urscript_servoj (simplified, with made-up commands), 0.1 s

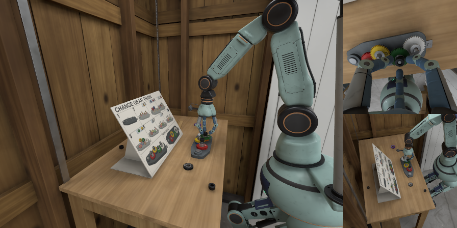R joints 14 0 129 4 40 115, 314 -77 72, 0 0 -100, -66 -75 0, 32, tips 0 -24 146, 21 12 147, -21 12 146. Torso joints 155. Base. Camera 215 718 404, 33 -90 -29, -94 -34 -2
servoj([0.2363, -0.0056, 2.2521, 0.0700, 0.7022, 2.0064])
rq_move(197)
set_thumb([0.000, -0.024, 0.146])
set_index([0.021, 0.012, 0.147])
set_middle([-0.021, 0.012, 0.146])
set_torso([0.155])
set_base([0.000, 0.000, 0.0000])

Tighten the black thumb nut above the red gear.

servoj([0.2371, -0.0159, 2.2470, 0.0691, 0.7176, 1.9373])
rq_move(198)
set_base([0.000, 0.000, -0.0001])
